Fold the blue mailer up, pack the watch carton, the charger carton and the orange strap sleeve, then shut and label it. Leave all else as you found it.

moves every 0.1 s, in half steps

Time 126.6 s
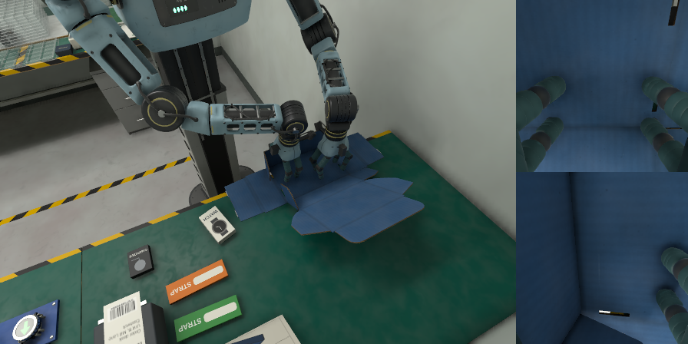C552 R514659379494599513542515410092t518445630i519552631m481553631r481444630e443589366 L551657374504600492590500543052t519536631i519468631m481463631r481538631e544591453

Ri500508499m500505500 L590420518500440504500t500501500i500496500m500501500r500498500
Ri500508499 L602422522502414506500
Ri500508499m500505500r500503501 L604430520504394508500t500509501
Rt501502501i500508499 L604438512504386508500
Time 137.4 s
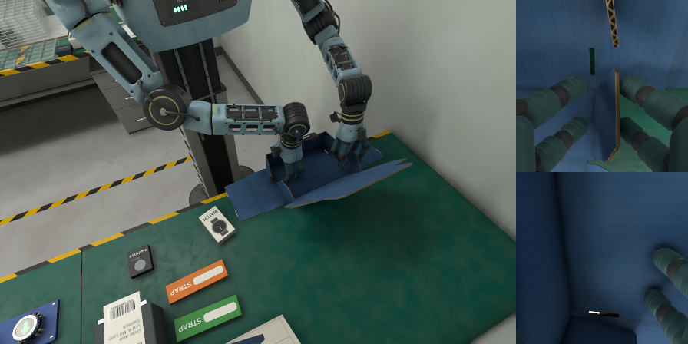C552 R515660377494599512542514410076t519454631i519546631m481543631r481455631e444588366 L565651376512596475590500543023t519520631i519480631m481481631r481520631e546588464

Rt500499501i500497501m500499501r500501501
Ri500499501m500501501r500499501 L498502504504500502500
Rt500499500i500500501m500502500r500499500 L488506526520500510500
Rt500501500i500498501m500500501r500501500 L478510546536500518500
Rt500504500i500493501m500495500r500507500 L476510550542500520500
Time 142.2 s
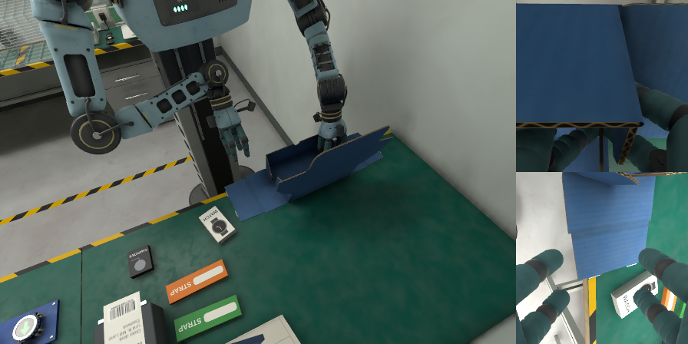C552 R476637373523584451535446423057t519463631i519536631m481536631r481464631e403591352 L556660387516594471590498543000t518514630i519501628m481493630r481507630e541588476

R418590468458500478500e440490500
R450606474470500478500e464500512
R474610478480500476500e484508520
R494600478486500480500e500512520
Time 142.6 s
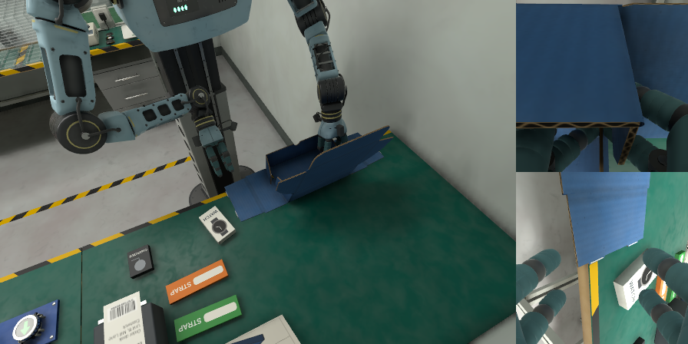C552 R466652368533569435526427436061t519462631i519538631m481538631r481462631e396591353 L556660387516594471590498543000t518514630i519501628m481493630r481507630e541588476

R506584470490500486500e512512516
R518560456e516504502
R524536444
R522514444502500496500
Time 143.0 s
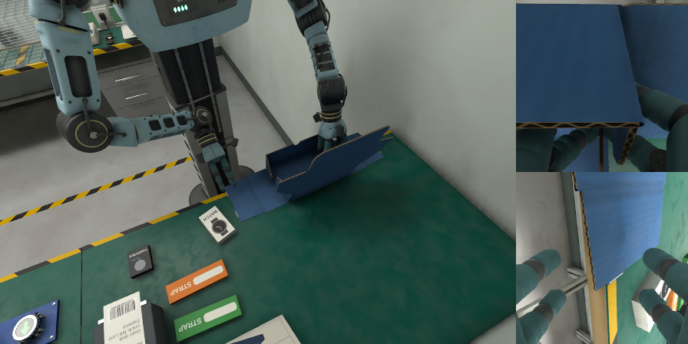C552 R468663362537563432521423440061t519462631i519538631m481539631r481462631e398592354 L556660387516594471590498543000t518514630i519501628m481493630r481507630e541588476

R518492452504500492500
R508456472506500492500
R504422488506500490500e472472468
R508398498508500486500e470470466
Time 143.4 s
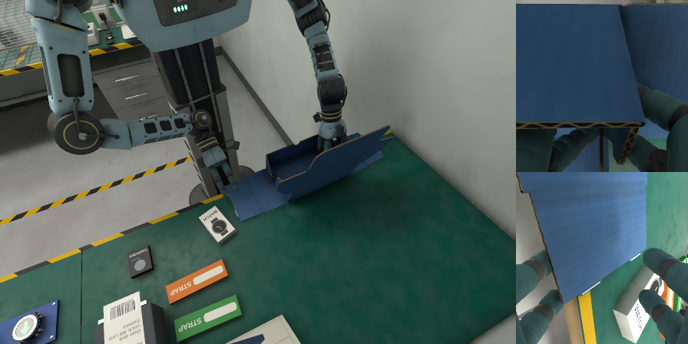C552 R470658357539563433518424438061t519461631i519538631m481539631r481462631e395589350 L556660387516594471590498543000t518514630i519501628m481493630r481507630e541588476

R518388504508500482500e476472470 L494520496
R536388512512500480500e488482478
R552394518518502480500e506490484
R572410522534504486500e524496486
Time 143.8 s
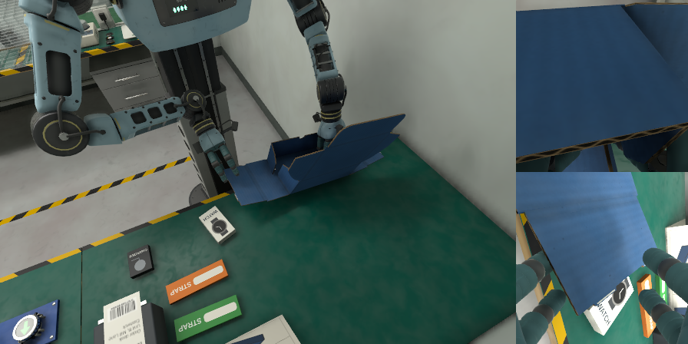C552 R474640359545564438511427433061t518461631i519538631m481539631r481462631e393585346 L555659387516594470590498543000t518515630i519502627m481493630r481507631e541588476

R586428522550500496500e542496482 L496522496504500506500
R600452520568490514500e558490472 L500524492520500514500
R610472518578474530500e576480462 L500528488540500520500
R612498510582446546500t501504500i500495500m500490501r500505500 L502528486548500524500
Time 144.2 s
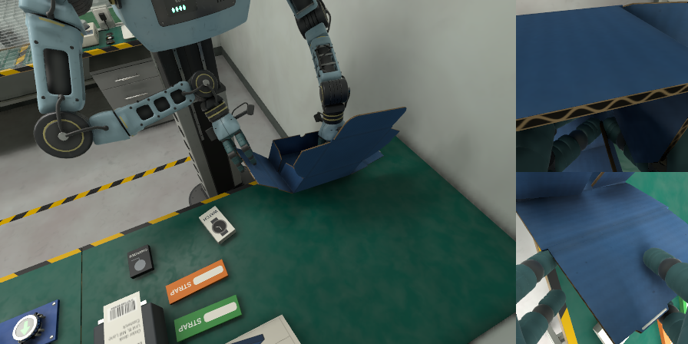C552 R487632363543582461516451414062t518461631i519539631m481542631r481462631e401584342 L555660387511597479590499543000t518515630i519502626m481493630r481508631e542589472

R600512498572420550500t501507500i500488499m500488500r500511499 L502526488546500524500
R574516492546394532500t501511499i500484498m500487499r500515498 L500522492530500518500
R544516490520380510500t500499500i500503500m500501500r500496500
R520514492500388490500t500495500m500507500 L498518498504498506500
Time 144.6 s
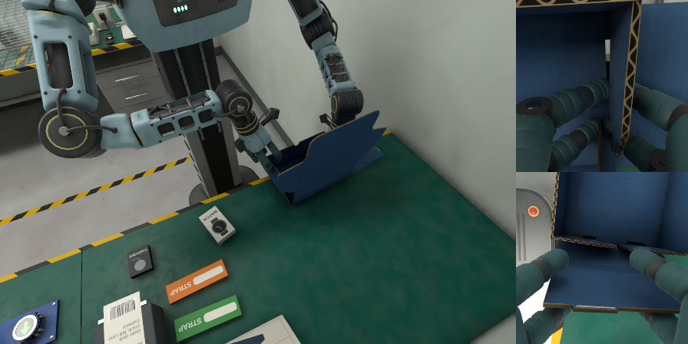C552 R500635363530595506566484427045t519468631i519528630m481530631r481472630e412577335 L555661386502600499590499543000t518514630i519500628m481493630r481507630e544590460

R508514494492418484500m500511501
R502510496494452488500t499496500m500509500
R502506496t500499500m500507500r500498500
hold
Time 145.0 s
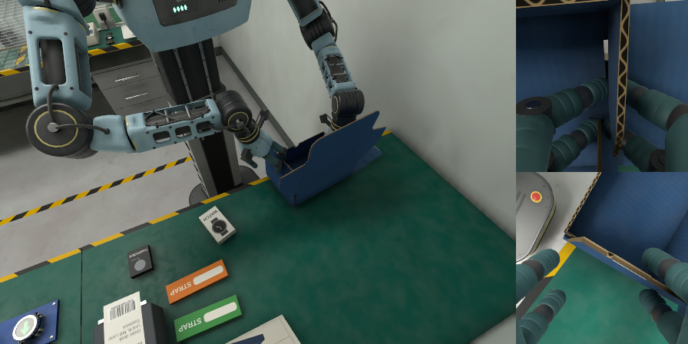C552 R501636363533593514586476455062t519461631i519538631m481539631r481462631e411574332 L555661386501600499590499544000t518513630i519499628m481493630r481507630e544590460

hold
hold
L502500500500500500500
hold
hold
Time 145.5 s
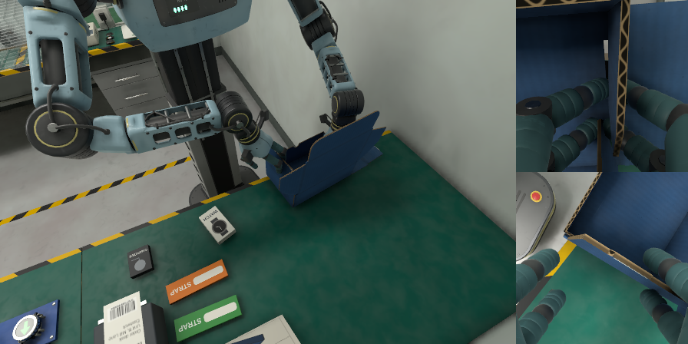C552 R501636363533593514587476456062t519461631i519539631m481540631r481462631e411574332 L555661386501600500590499544000t518513630i519499628m481493630r481507630e544590460

L500502500
L500502500
Rm500503500
R498500504498494500500 L498508502500500502500
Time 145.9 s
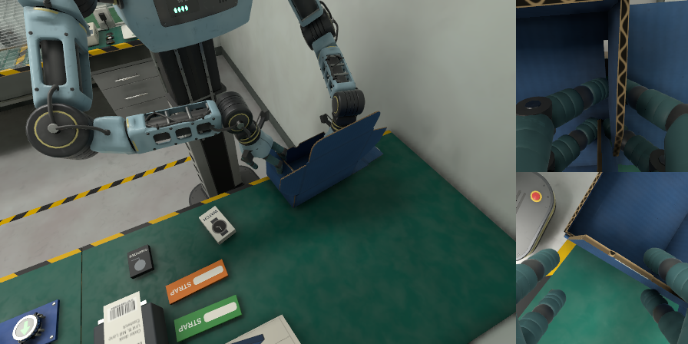C552 R501636362533593514587476456062t519461631i519539631m481540631r481462631e411574332 L556661386501600499590499544000t518513630i519499628m481493630r481507630e544590460

R498500504498488498500m500502500 L496514504
R498504504492472492500 L496516504502502504500
R500508502488454486500t500501500i500501500m500500501
R504510502482440482500i500499500
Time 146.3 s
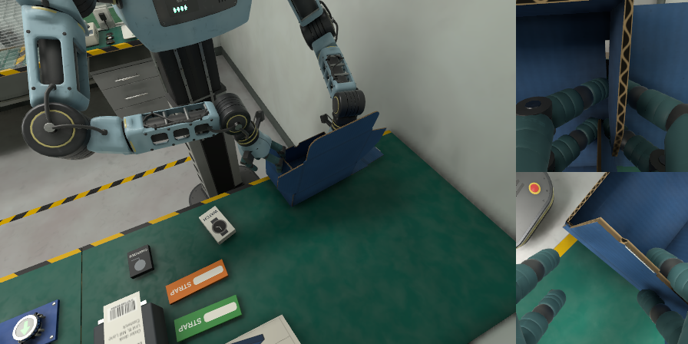C552 R500637362534593515591471471064t519461631i519541631m481535631r481462631e410574332 L555661386501600500590500543000t518513630i519499628m481493630r481507630e544590460

R510510504480432478500i500498500m500502501 L498516504500500502500
R514512508478430476500i500496500m500506500 L498516504
R516512510478430476500i500495500m500511501
R512510510484446482500i500493500m500518502
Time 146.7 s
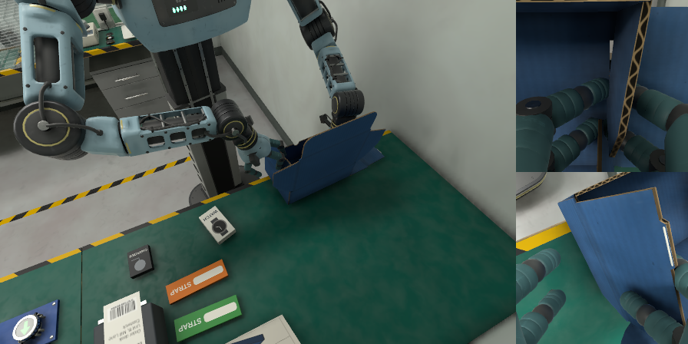C552 R502638362540590517590458509068t519462631i519545631m481521628r481461631e410572330 L555661386501600499590500543000t518513630i519499628m481493630r481507630e544590460

Ri500490500m500524503
Ri500488500m500530503
R506506512500490498500i500486500m500535503
Ri500485500m500539502
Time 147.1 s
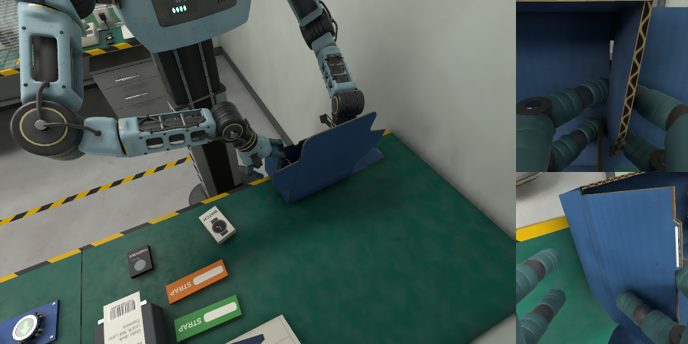C552 R502638362541589518588456517068t519462631i519546631m481519628r481461631e409571330 L555661386501600499590500543000t518513630i519499628m481493630r481507630e544590460

Ri500483500m500543501
Ri500482499m500547499
R504506512502502502500i500481499m500551498
R502502512510522510500i500480499m500554496
R498500510516540516500i500479499m500556495
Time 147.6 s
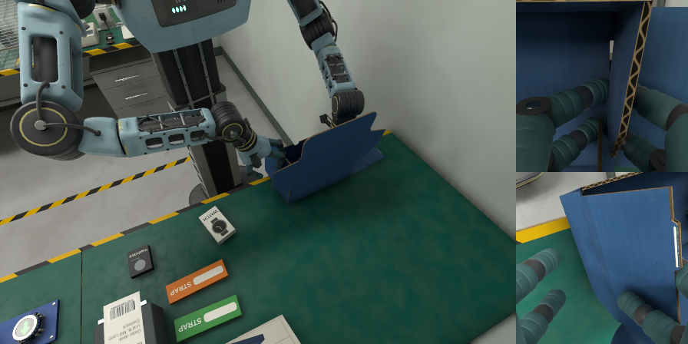C552 R502638362541590518589457513067t519462631i519545631m481521628r481461631e409571330 L555661386501600500590500543000t518513630i519499628m481493630r481507630e544590460

R498498508522554520500i500478499m500557493e506510508
R500494506524568524500i500478499m500556492
R502488506528586530500i500479499m500554490
R500480508518598524500i500480498m500550488
